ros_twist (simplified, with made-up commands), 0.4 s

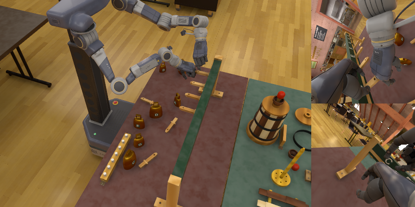R 591 7 189, 20 6 -98, 90 39 21, 17, tips 15 24 125, 15 70 126, 6 41 71, -10 39 64, -22 39 60. L 647 -2 297, 35 0 -94, 0 100 0, 18, tips 15 -24 125, 15 -70 126, 7 -44 69, -10 -40 63, -21 -39 57. Base. Camera 815 -1154 1256, -24 62 -75, 93 36 0

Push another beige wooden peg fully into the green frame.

right_twist: {linear: {x: -0.101, y: 0.021, z: 0.004}, angular: {x: 0.00, y: 0.01, z: 0.00}}
right_gripper: {position: 0.019}
right_thumb: {thumb_x: 0.000, thumb_y: 0.000, thumb_z: 0.000}
right_index: {index_x: 0.000, index_y: 0.000, index_z: 0.000}
right_middle: {middle_x: -0.002, middle_y: 0.005, middle_z: 0.005}
right_ring: {ring_x: 0.002, ring_y: 0.002, ring_z: 0.003}
right_little: {little_x: 0.000, little_y: 0.000, little_z: 0.000}
left_twist: {linear: {x: 0.011, y: -0.002, z: 0.015}, angular: {x: 0.00, y: 0.01, z: 0.00}}
left_gripper: {position: 0.018}
left_thumb: {thumb_x: 0.000, thumb_y: 0.000, thumb_z: 0.000}
left_index: {index_x: 0.001, index_y: 0.003, index_z: 0.000}
left_middle: {middle_x: -0.002, middle_y: 0.000, middle_z: 0.008}
left_ring: {ring_x: 0.000, ring_y: 0.000, ring_z: 0.000}
left_little: {little_x: 0.000, little_y: 0.000, little_z: 0.000}
cmd_vel: {linear: {x: 0.005, y: 0.000}, angular: {z: -0.001}}
